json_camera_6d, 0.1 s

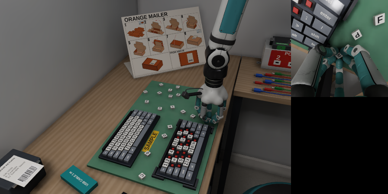R 238 78 950, 5 83 56, 69 -43 58, 17, tips 0 -17 146, 15 -5 146, 9 13 146, -10 13 146, -16 -5 146. Camera 625, -4 -83 -55
{"arm": {"position": [0.238, 0.078, 0.950], "rotation": [-0.720, -0.359, 0.593, 0.692, -0.430, 0.580], "gripper": 0.017, "thumb": [0.000, -0.017, 0.146], "index": [0.015, -0.005, 0.146], "middle": [0.009, 0.013, 0.146], "ring": [-0.010, 0.013, 0.146], "little": [-0.016, -0.005, 0.146]}}

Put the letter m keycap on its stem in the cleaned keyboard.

{"arm": {"position": [0.238, 0.079, 0.950], "rotation": [-0.720, -0.358, 0.595, 0.692, -0.429, 0.580], "gripper": 0.015, "thumb": [0.000, -0.016, 0.146], "index": [0.015, -0.005, 0.146], "middle": [0.009, 0.013, 0.146], "ring": [-0.009, 0.012, 0.146], "little": [-0.015, -0.005, 0.146]}}
